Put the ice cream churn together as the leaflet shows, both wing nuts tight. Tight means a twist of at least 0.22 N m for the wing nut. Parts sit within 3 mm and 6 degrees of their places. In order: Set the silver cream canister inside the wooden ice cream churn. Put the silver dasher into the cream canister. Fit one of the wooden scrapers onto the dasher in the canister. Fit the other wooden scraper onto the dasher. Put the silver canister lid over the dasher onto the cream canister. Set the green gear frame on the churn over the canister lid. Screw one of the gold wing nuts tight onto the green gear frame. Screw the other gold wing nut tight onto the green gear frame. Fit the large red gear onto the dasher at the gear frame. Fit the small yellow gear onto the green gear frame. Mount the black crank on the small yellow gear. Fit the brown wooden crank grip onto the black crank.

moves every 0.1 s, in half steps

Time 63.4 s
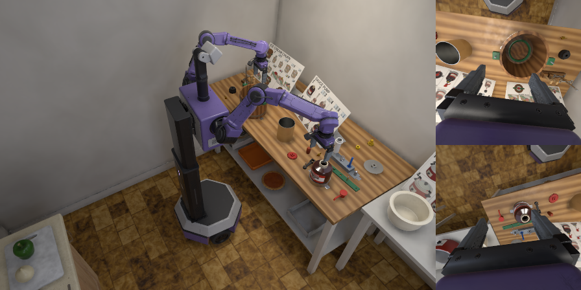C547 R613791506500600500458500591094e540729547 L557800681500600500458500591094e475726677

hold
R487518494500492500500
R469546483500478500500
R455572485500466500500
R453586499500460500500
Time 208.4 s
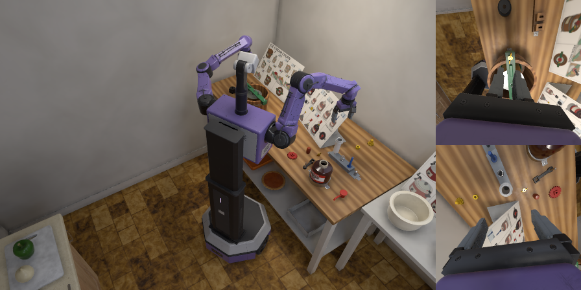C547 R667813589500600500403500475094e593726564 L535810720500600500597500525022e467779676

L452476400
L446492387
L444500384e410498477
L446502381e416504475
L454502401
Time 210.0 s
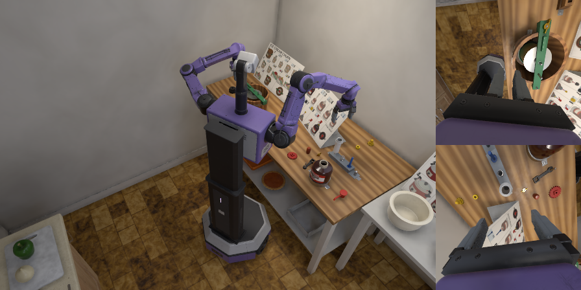C547 R667813589500600500403500475094e593726564 L522807690500600500597500525022e444777670

L499500498 B500500493
B500500485
B500500475
R503500497 L504500499 B500500467
B500500460
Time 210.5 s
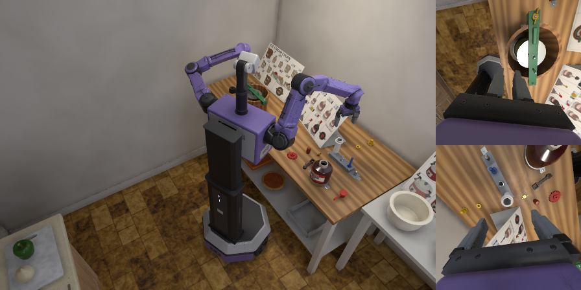C547 R669812577500600500402500483094e594726559 L532807689500600500599500517022e451777674

R501500496 B500500453
L502500499 B500500446
B500500439
B500500434
R501500497 B500500428
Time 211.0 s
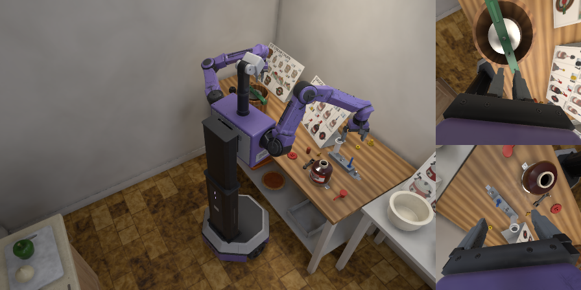C547 R670812543500600500400500504094e593726543 L560807682500600500600500496022e477777684

B500500424
L501498497 B500500420
R499500498 B500500417
B500500415
B500500413
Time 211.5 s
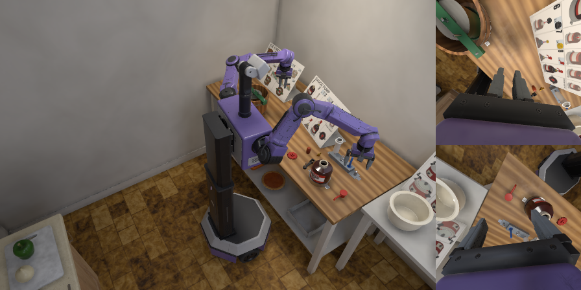C547 R660813498500600500406500533094e586726520 L596807662500600500594500467022e516777689

B500500413
B500500412
B500500414
B500500415
B500500418
